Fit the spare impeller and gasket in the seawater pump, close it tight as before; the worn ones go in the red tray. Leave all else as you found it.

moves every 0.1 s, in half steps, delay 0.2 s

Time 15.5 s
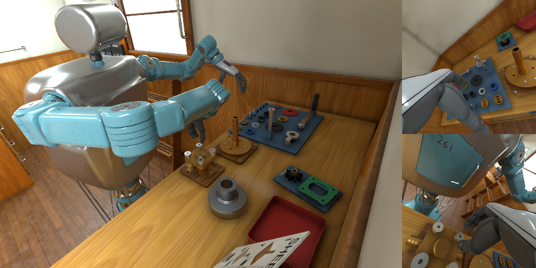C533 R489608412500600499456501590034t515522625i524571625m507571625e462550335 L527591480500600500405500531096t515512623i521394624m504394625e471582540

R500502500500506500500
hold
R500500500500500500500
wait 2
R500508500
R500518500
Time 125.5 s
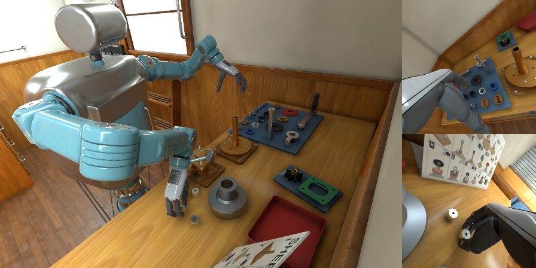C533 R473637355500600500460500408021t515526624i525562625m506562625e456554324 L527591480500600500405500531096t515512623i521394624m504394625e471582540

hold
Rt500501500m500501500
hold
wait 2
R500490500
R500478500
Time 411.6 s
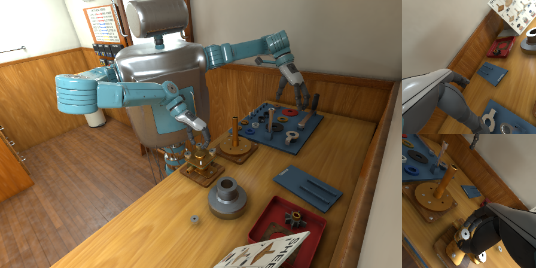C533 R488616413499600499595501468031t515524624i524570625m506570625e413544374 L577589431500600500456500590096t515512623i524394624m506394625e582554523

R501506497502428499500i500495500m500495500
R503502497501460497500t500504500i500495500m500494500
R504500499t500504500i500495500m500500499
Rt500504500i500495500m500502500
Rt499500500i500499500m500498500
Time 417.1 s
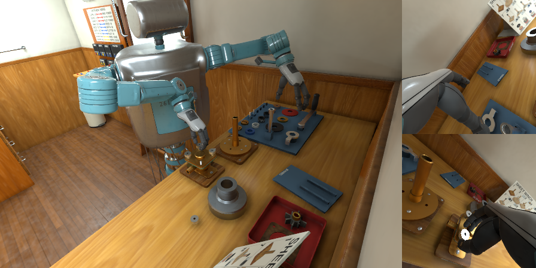C533 R489616412499600500574500433031t515524624i524569625m506570625e424546376 L577589431500600500456500590096t515512623i524394624m506394625e582554523

R498508501503392501500t500502500i500497500m500498500e421474491
R499508498502406499500t500504500i500495500m500496500
R503506497502428499500t500504500i500495500m500496500
R505502496501460497500t500504500i500494500m500496500
Rt500504500i500494500m500496500
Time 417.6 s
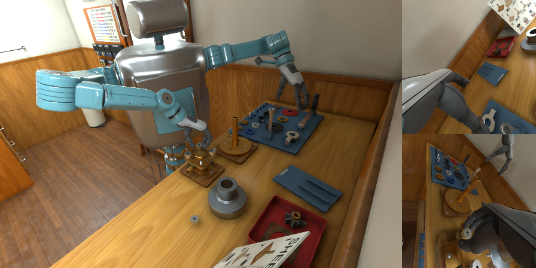C533 R488618413499600499600501510025t515526624i524566626m506568625e408541374 L577589431500600500456500590096t515512623i524394624m506394625e582554523

Rt500499500i500494500m500496500
R500500500i499499499m500496500
R500500500501504502500t500505499i499495499m500498500
R498502501501522502500t501518495i498490497m500493497
R497502499500546500500t502528490i497484494m499488494
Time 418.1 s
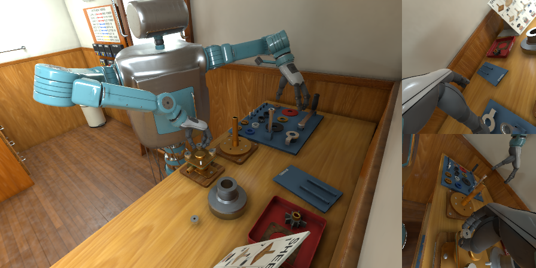C533 R489618412500600500598500520020t515528624i524562626m506563625e408538375 L577589431500600500456500590096t515512623i524394624m506394625e582554523

R499502498500576500500t503523492i497486495m499489495
R499500498500600500500t504525491i497485494m499488494e551538499
R501500497498610501500t505528489i497483493m500487494
R499500498498612501500t505529488m500486494
R499500496500612500500
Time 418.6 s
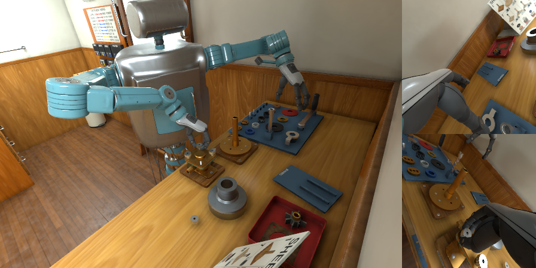C533 R489618412499600500587501451015t515531624i525560626m506562624e418547374 L577589431500600500456500590096t515512623i524394624m506394625e582554523

R499500496500612500500
R497500499498610501500m499487494e594500546
R499500498498610501500
R497500499498612501500e561536536
R497500497498612501500e546532530
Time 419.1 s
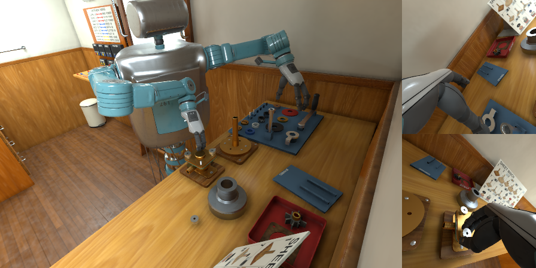C533 R489618412500600501504501400015t515530624i525560625m507562625e442552384 L577589431500600500456500590096t515512623i524394624m506394625e582554523

R497500499499610503500e540504531
R497500499498610501500e527494522
R497500499500610500500
R496500499500610500500e503514501
R496500499500610500500
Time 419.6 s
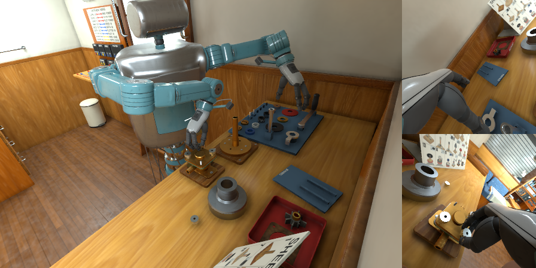C533 R489618412500600501416500445015t515530624i525559625m507561625e451556391 L577589431500600500456500590096t515512623i524394624m506394625e582554523

R497500499499608498500
R496500501500598500500t506530487
R496500501500584500500
R499500503500570500500t510531487
R499500503499558498500
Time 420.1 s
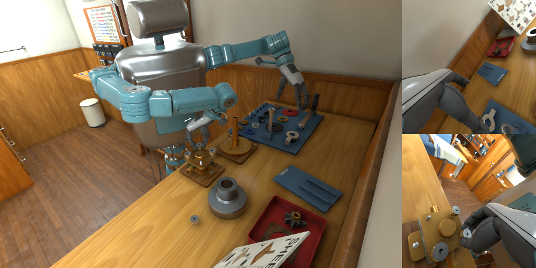C533 R488618412500600500406500533015t510530624i525557625m507562625e448561387 L577589431500600500456500590096t515512623i524394624m506394625e582554523

R499500503501534497500t513531487
hold
Rt516531487m498486493
hold
R499500503499508498500t517531487i495486494
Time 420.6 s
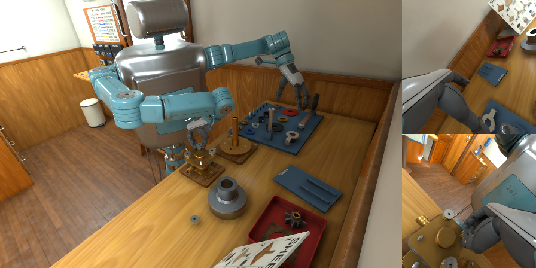C533 R488618412500600500418500557014t508530623i525557625m507562625e444562385 L577589431500600500456500590096t515512623i524394624m506394625e582554523

R499500504499540498500
R499498504499568498500
R505498507501552497500t499525489i497486494m500484493
R510498503501522497500t493512495i498488495m500488495
Rm500488495
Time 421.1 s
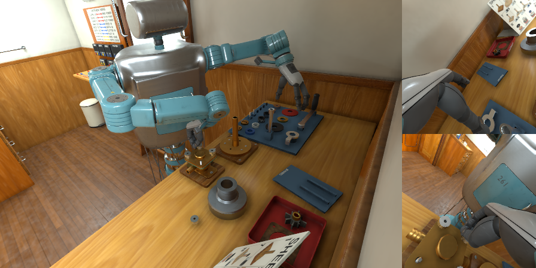C533 R487618412499600500439500579000t526548618i522554624m505559623e439563382 L576589431500600500456500590096t515512623i524394624m506394625e582554523

Rt493512494i498488495
Rt495512495
R510500499499500496500t494503499i499494498m500494497
Rt491487504i501508501m501505500
Rt489475506i502516501m501512501
R510500499t489472507i501515501m501513502
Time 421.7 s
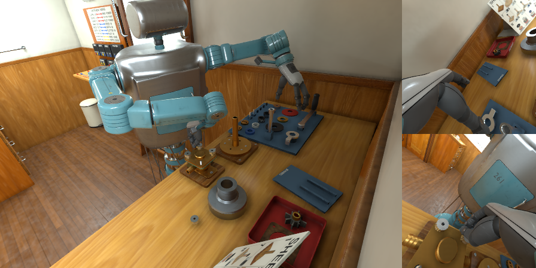C533 R487618413499600501442499582000t527549618i523556625m505559624e437563381 L577589431500600500456500590096t515512623i524394624m506394625e582554523

Rt486468507i500510501
Rt484465506i499504500m500503501
Rt482462505
Rt479459504
Rt479468499
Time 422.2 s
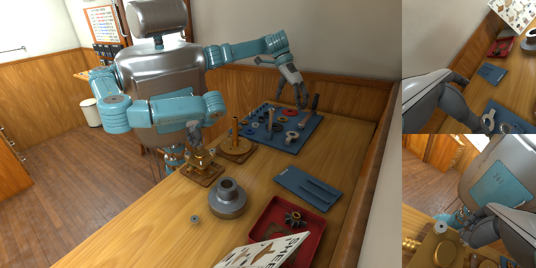C533 R486617413498600501443499582015t526541620i524570625m506571626e437563381 L576588431500600500456500590096t515512623i524394624m506394625e582554523

Rt496495499
Rt507513501
Rt509518501
Rt507514500
hold
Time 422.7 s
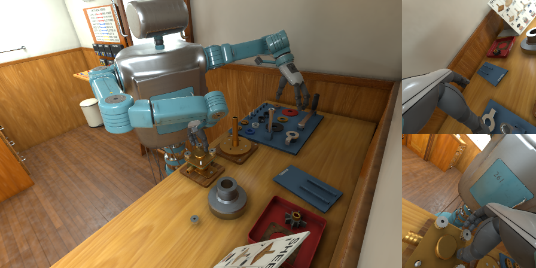C533 R488618412500600500442500582040t512516625i524571625m506571626e438563381 L577589431500600500456500590096t515512623i524394624m506394625e582554523

R500498500
R500490500
R500480500
R500472500
R500468487500492500500
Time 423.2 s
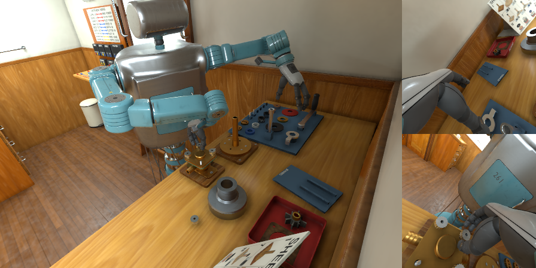C533 R488616412500600500442500582033t515523624i524571625m506571626e438563381 L577589431500600500456500590096t515512623i524394624m506394625e582554523

R497478431499456498500
R494492373499418498500
R492502355500406500500e534464520
R492510365499412503500e528454520
R492520374496416501500
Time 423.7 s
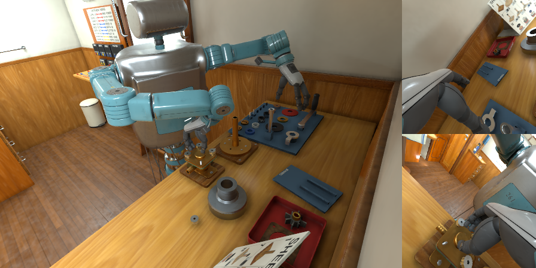C533 R487612391501600501411500546033t515523624i524571625m506571626e442556383 L577589431500600500456500590096t515512623i524394624m506394625e582554523

R493532375498418501500e503510503
R493542375497420499500e494520494
R492546380497422499500
R493544394497432499500
R496538415498444501500
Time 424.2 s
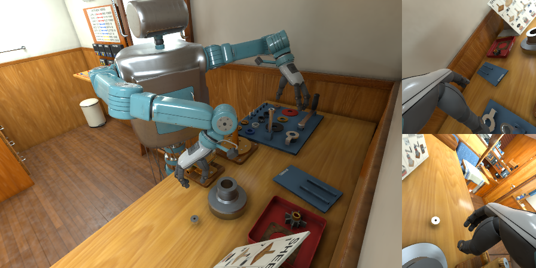C533 R485619362500600501402501481033t515523624i524571625m506571626e444555385 L577589431500600500456500590096t515512623i524394624m506394625e582554523

R498526444497464499500
R499514473497482499500
R501506491497492499500
hold
R499502498
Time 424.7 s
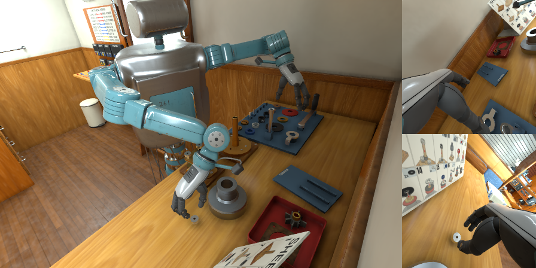C533 R484626346500600501415501448033t515523624i524571625m506571626e441558383 L577589431500600500456500590096t515512623i524394624m506394625e582554523

hold
hold
hold
R500510500
R499522498
R499536498
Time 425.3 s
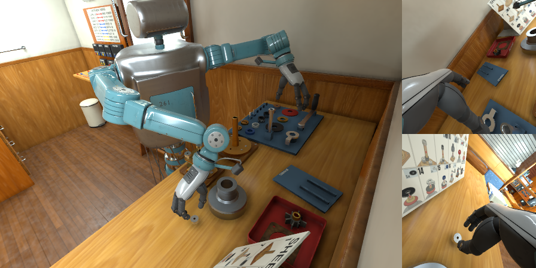C533 R484626346500600500415500447033t515523624i524571625m506571626e441558383 L577589431500600500456500590096t515512623i524394624m506394625e582554523

R497544497
R497540499
R499528498t500501500i500498500m500497500
R500514500t500503500i500496500m500494500
Ri500496500
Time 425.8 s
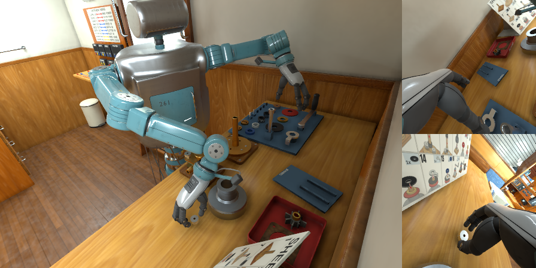C533 R484636345500600500415500447033t515523624i524571625m506571626e442564384 L577589431500600500456500590096t515512623i524394624m506394625e582554523

Rt500504500i500496500m500494499
Rt500504500i500496500m500494499
Rt500504500i500495500m500495500
Rt500499500i500495500m500501500
Ri500495500
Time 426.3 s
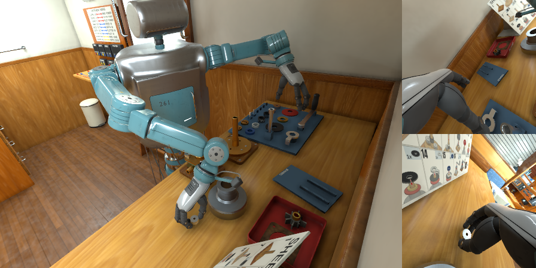C533 R484637345500600500415500447023t515526624i524565625m506563625e442564384 L577589431500600500456500590096t515512623i524394624m506394625e582554523

Ri500495500
Rt500504500i500499500m500498500
Rt501509498i499499499m500496499
Rt501510498
Ri499497499m500497499
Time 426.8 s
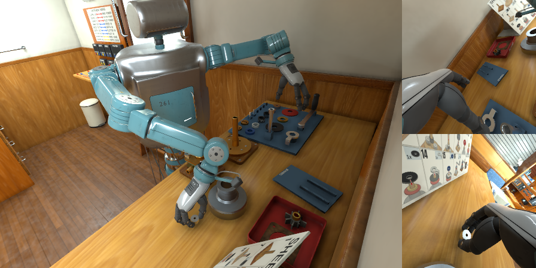C533 R484637345500600500415500447020t515526624i524560626m506563625e442564384 L577589431500600500456500590096t515512623i524394624m506394625e582554523

Rt501508498i499496498m500496498
Rt501509498i499495498m500495498
hold
Rt501510498i500495499m500494498
Rt501511497
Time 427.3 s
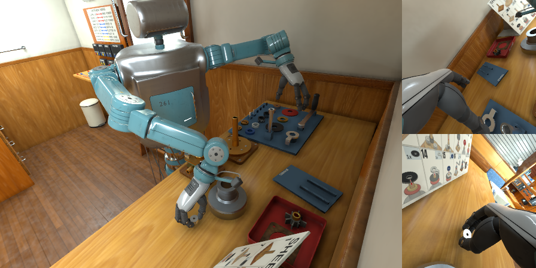C533 R484637345500600500415500448018t515528624i523560625m506562625e442564384 L577589431500600500456500590096t515512623i524394624m506394625e582554523

R500490500
R501478504500496500500t500511497
R503458522500478500500
R507444546500454500500
R509436569500434500500
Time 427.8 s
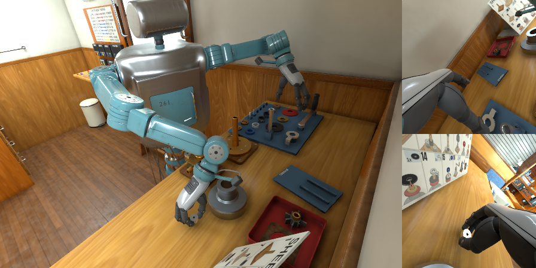C533 R484635345500600500415500447017t516529624i524560625m506562625e441563383 L577589431500600500456500590096t515512623i524394624m506394625e582554523

R512438583501422502500t501514496i498493498m500492497
R513440593503412501500
R514440601503404501500t501515496m499491497
R515446605502400499500
R515460605502400499500
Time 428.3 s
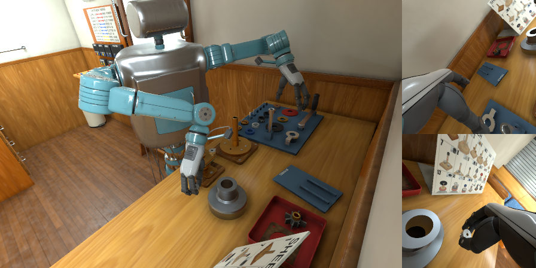C533 R487617366500600500470500405017t515529624i524559625m507562625e426542378 L577589431500600500456500590096t515512623i524394624m506394625e582554523

R512480591501416502500
R509500569501436502500
R507510540502460499500
R503508516502482499500
R501504504
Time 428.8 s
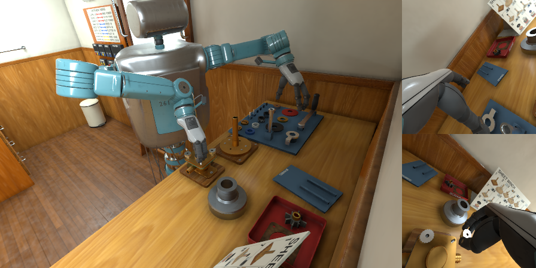C533 R490611389499600499543500410017t515529624i523559625m506562625e420537377 L577589431500600500456500590096t515512623i524394624m506394625e582554523

R500502500
hold
hold
R503502501500488500500
R503504503500472500500
R501508502500452500500
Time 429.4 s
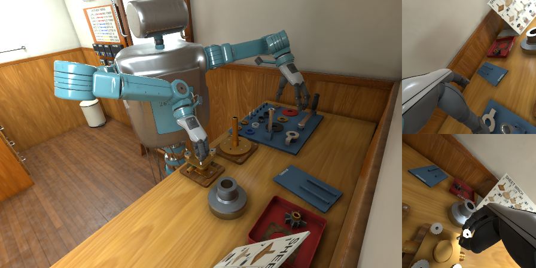C533 R491612390500600500547500412017t515529624i523559625m506562625e419537377 L577589431500600500456500590096t515512623i524394624m506394625e582554523

R500510500500434500500
R498514501500420500500e437504490
R499516503500416500500t500515496m500491496e447498495
R499514503502418499500
R498512501502424499500
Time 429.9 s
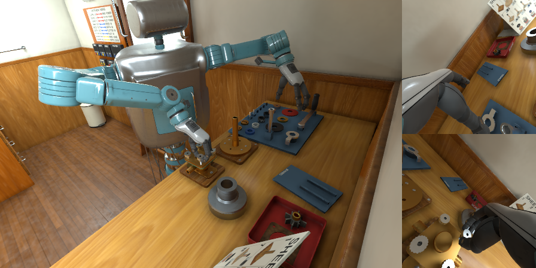C533 R491614390499600499587500451017t515529624i523559625m506562625e406538375 L577589431500600500456500590096t515512623i524394624m506394625e582554523

R498506501500442500500
R498502501500464500500
R500502500500482500500
Rt497514496
R499502503500498500500
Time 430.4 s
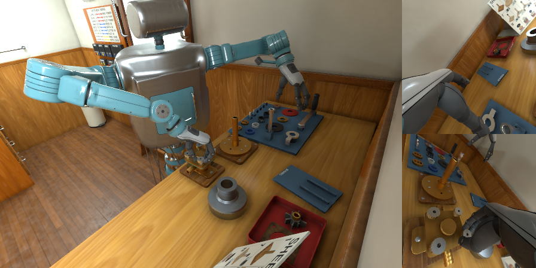C533 R491616390500600500600500500016t517529624i523559625m506561625e404535376 L577589431500600500456500590096t515512623i524394624m506394625e582554523

hold
R498502501500502500500t496518494i499491497m500491496
R498502501501522502500t498527490i498486495m500486494
R499502498501546502500t498530488i498485494m500485493
R499504498500574500500m500484492e506546487 Le500498500
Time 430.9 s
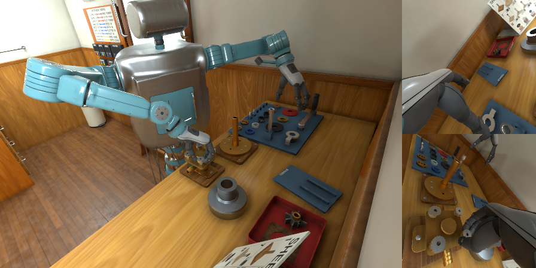C533 R491617390500600500600500499016t517530624i524559625m505561625e404535376 L577589431500600500456500590096t515512623i524394624m506394625e582554523

R499502496500596500500i497487495
R498502494500608500500t503529488i497489495m499482491
R498502494498612501500
R496502495498612501500
R496502495498612501500
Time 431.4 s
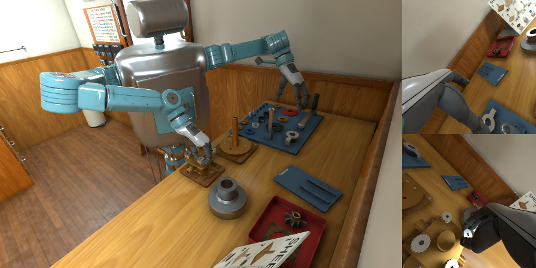C533 R491617390499600501563501423015t512531624i524557624m507563625e415543375 L577589431500600500456500590096t515512623i524394624m506394625e582554523

R495502498498614501500e595510531
R495502498498614501500
R494502500499612503500t504529488e576504537
R494502500501612502500
R494500502500612500500e548550522
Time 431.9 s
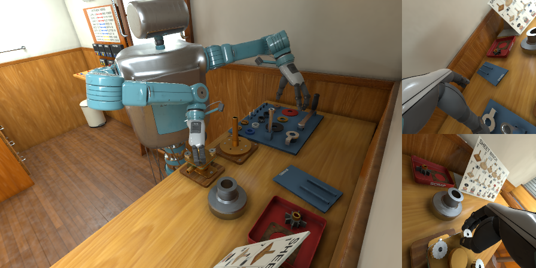C533 R491617389500600501467501406015t513530624i525557624m507563625e438546382 L577589431500600500456500590096t515512623i524394624m506394625e582554523

R495500504500612500500
R495502504501612502500e529534517
R496502506501612502500e522518516
R496502506501612502500t504529488
R498502507500612500500
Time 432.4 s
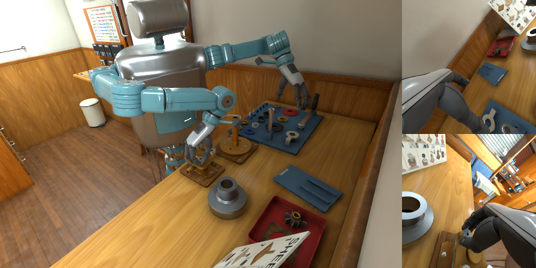C533 R490617389501600500402501479015t515530624i525558624m507562625e447555387 L577589431500600500456500590096t515512623i524394624m506394625e582554523

R500502506500612500500e489518491
R500500506502612499500
R500502506502612499500e456506471
R502502506502612499500
R504500505500612500500
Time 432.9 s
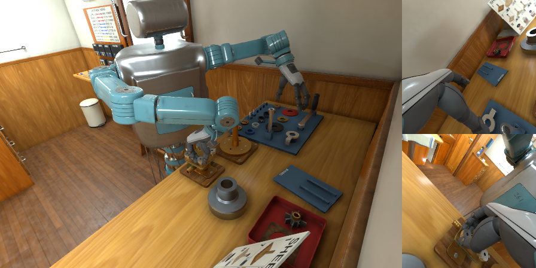C533 R490617389501600500431501573015t516530624i525558624m507562625e441559383 L577589431500600500456500590096t515512623i524394624m506394625e582554523

R503500503502610499500
R503500503502588499500
R503500503502560499500
R504500501502532499500
hold
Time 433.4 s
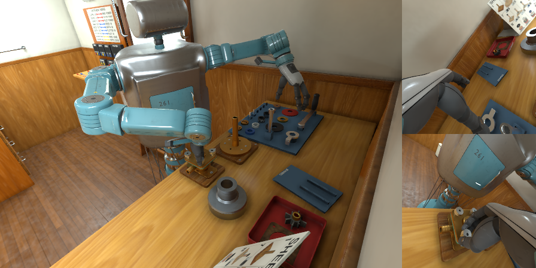C533 R490617390500600499504501600015t516530624i525558624m507562625e425560376 L577589431500600500456500590096t515512623i524394624m506394625e582554523

hold
Rt501524491i497490497m498486494
Rt500510498i499496499m499494498
Rt500499500i500500499m501500500
Rt500499500i500501500m501501500
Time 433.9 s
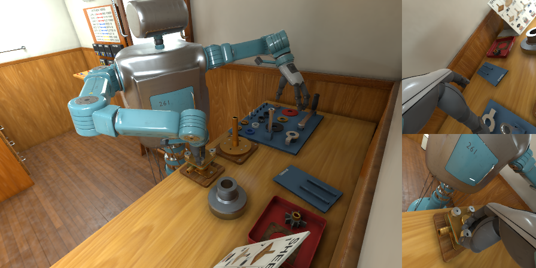C533 R490617390500600500513500599016t517530624i524558625m506562625e422560375 L577589431500600500456500590096t515512623i524394624m506394625e582554523

R503502501t500499500i500502500m501502500
Rt500499500i500502500m500503500
Rt499496500i500506500m500505500
Rt498495499i499509500m499506500
hold
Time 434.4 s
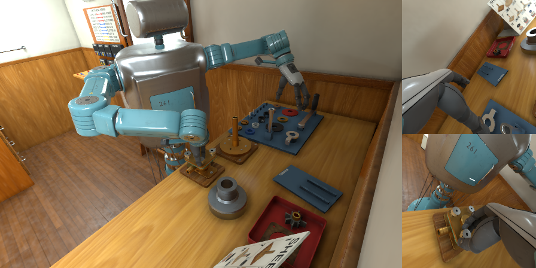C533 R490617390500600500513500599023t517526625i525562625m507566625e422560375 L577589431500600500456500590096t515512623i524394624m506394625e582554523

Rt499499500
Rt499501500
R500498500500494500500i500503501
R497496499500482500500t500501500i500503501
R497494499498448501500i500503501
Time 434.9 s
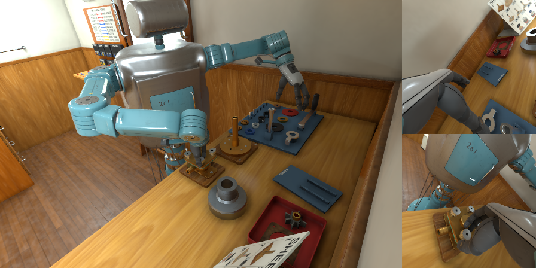C533 R490617390500600500512500599031t515523624i524568625m507570625e422560375 L577589431500600500456500590096t515512623i524394624m506394625e582554523

R499492498498412501500
R502492499500392500500i500499500
R500496500500388500500
R498498501498388501500
R499500498498388501500
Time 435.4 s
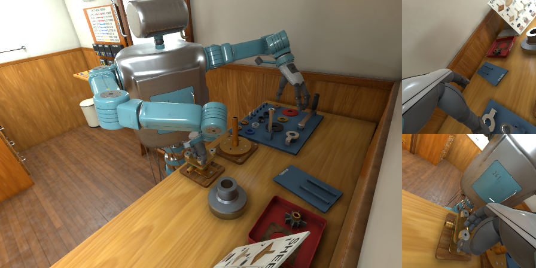C533 R490615390501600501440500580032t515523624i524570626m507570625e439559382 L577589431500600500456500590096t515512623i524394624m506394625e582554523

R499500498498388501500
R500500500498388501500e520470514
R500500500498388501500
R500500500501388502500e492478496
R502500499501388502500e478496486
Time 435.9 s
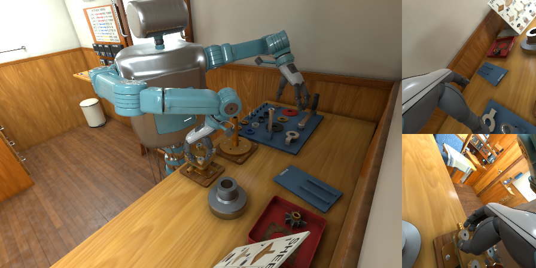C533 R490615390501600500400501499032t515523624i524570626m507570625e447555387 L577589431500600500456500590096t515512623i524394624m506394625e582554523

R502500499500388500500
R500500500500390500500
R500500500500390500500
R502500499502390499500
R500500500502388499500
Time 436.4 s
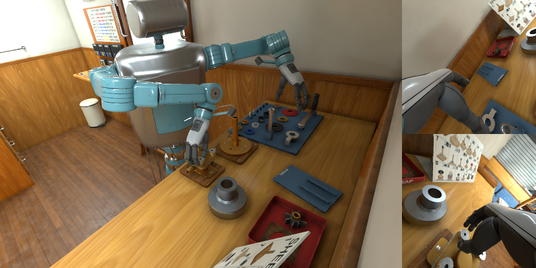C533 R490615390500600500459500409032t515523624i524570626m507570625e438548382 L577589431500600500456500590096t515512623i524394624m506394625e582554523

R500500500500388500500
R501500502500388500500
R501500502500390500500
R498500501500390500500
R499502498500392500500
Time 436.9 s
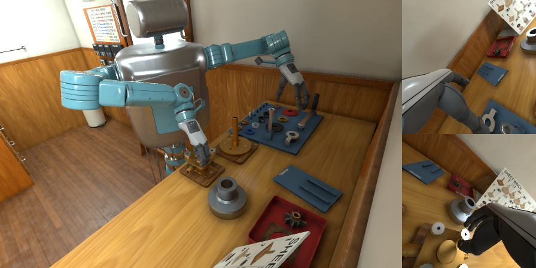C533 R490615390499600500549500413032t515523624i524570626m507570625e422543376 L577589431500600500456500590096t515512623i524394624m506394625e582554523

R500506500503396501500i500498500m500499500
R500508500502408499500t500504500i500494500m500495500
R501506497502424499500
R501504497501452497500t500504500i500494499m500495500
R504500499499480498500t500504500i500494500m500501500
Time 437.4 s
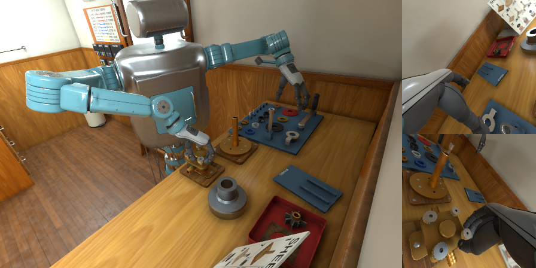C533 R490617390499600500599501487027t515525624i524566626m507567625e402541374 L577589431500600500456500590096t515512623i524394624m506394625e582554523

R502500499500496500500i500495500m500502500
Rt500501500i500501500
Rt500507498i499497498m500495499
Rt501517495i498492497m499490497
R500502500500516500500t502522493i498488496m499488496
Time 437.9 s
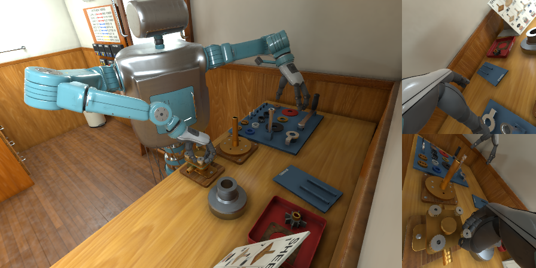C533 R490617390500600500600500502022t515528624i524562626m507567625e402539374 L577589431500600500456500590096t515512623i524394624m506394625e582554523

R500502500500538500500t502519494i498490497m499492497
R499502498501566502500t502520494i498490497m500492497
R499500498500590500500t502520493
R499500498499604498500t502521493i498488496m500491497
R499500498499610498500t503523491i498486495m500489496
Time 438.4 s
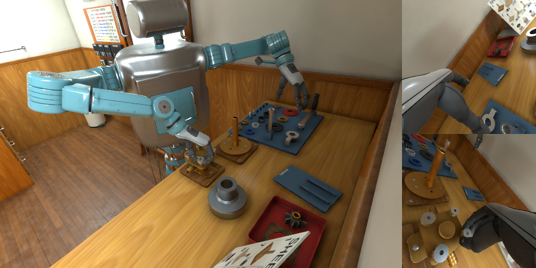C533 R490617390499600500591501459016t515531624i524562625m506563625e405543374 L577589431500600500456500590096t515512623i524394624m506394625e582554523

R499500496500612500500t503526489i498485494m499488494
R499500496499612503500t503528488i497484494m499487494
R499500496499612503500i497485494
R497500497498612501500m500488495e587514531
R495500498498610501500e581486540
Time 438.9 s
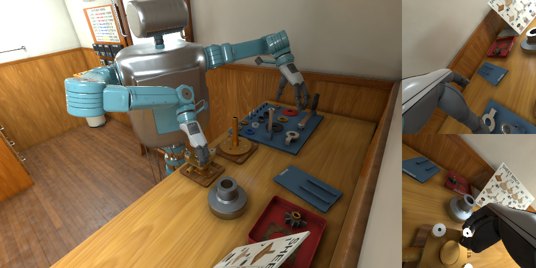C533 R491617390500600501513501401016t515531624i524561625m505562624e428549377 L577589431500600500456500590096t515512623i524394624m506394625e582554523

R496500499501610502500e572470543
R497500499500612500500e552514529
R496500499500612500500e535556515
R494500500500610500500
R494500500501610502500e522526514
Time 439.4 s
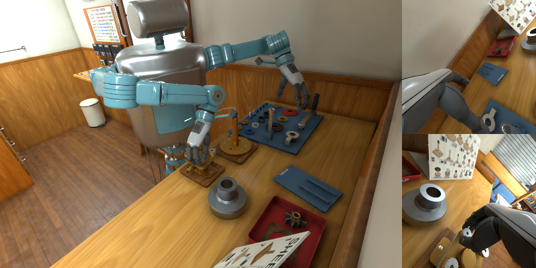C533 R491617390501600501422501438016t515531624i524561625m506562624e444552385 L577589431500600500456500590096t515512623i524394624m506394625e582554523

R496500501501610502500
R496500501500610500500
R497500503500610500500
R497500503500610500500e475510481
R497500503500610500500
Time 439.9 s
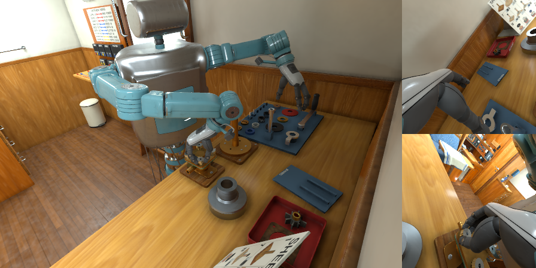C533 R490617390500600500406500534016t516530624i524560625m506561624e447559387 L577589431500600500456500590096t515512623i524394624m506394625e582554523

R497500503499610498500
R499500503499612498500
R499500503501612497500t502528489i497487495m500490496
R501500502502594499500t501514496i499494498m500495498
R501500502502568499500t501500500i501500500m500499500
